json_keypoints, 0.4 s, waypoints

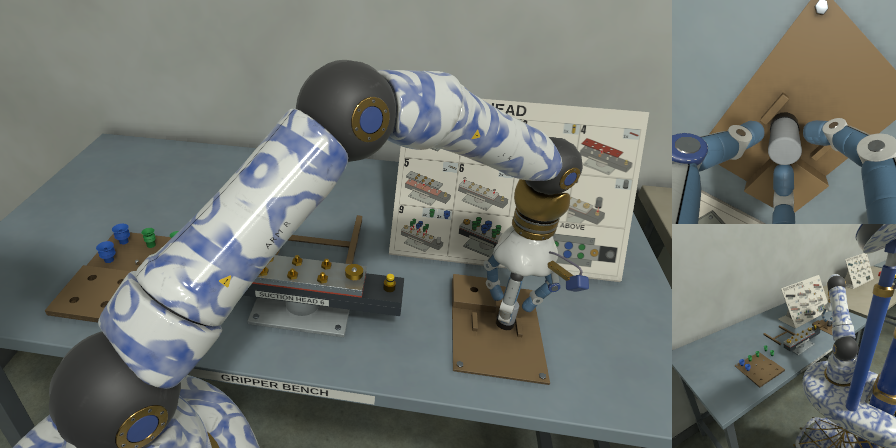R 354 -484 900, 0 0 -100, 0 100 0, 38, tips 0 -27 147, 23 13 146, -23 13 146. Base. Camera -243 -196 1494, 81 -1 -59, 0 -100 1
{"arm": {"points": [354.5, -483.8, 1020.0, 354.5, -513.0, 900.0, 354.2, -455.2, 899.9], "thumb": [0.0, -27.0, 146.7], "index": [23.3, 13.2, 146.3], "middle": [-23.4, 13.2, 146.1]}, "base": [0.0, 0.0, 0.000]}

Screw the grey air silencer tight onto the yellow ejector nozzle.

{"arm": {"points": [354.6, -483.7, 1020.0, 354.5, -506.1, 900.0, 354.3, -461.9, 899.9], "thumb": [0.0, -18.4, 146.7], "index": [16.9, 9.9, 146.4], "middle": [-17.0, 9.9, 146.2]}, "base": [0.1, 0.5, 0.000]}
